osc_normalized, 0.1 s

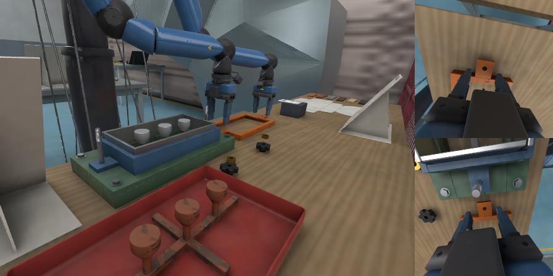R 374 169 75, 0 -1 -100, -100 2 0, 56. L 405 513 45, 0 0 -100, 99 -10 0, 56. Base. Camera 754 -464 279, -52 78 -36, 82 57 5

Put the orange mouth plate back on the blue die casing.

[0.004, 0.028, -0.053, 0.001, 0.006, -0.030, -0.18, 0.000, 0.004, -0.001, 0.000, 0.000, 0.000, -0.18, 0.000, 0.000, 0.000]
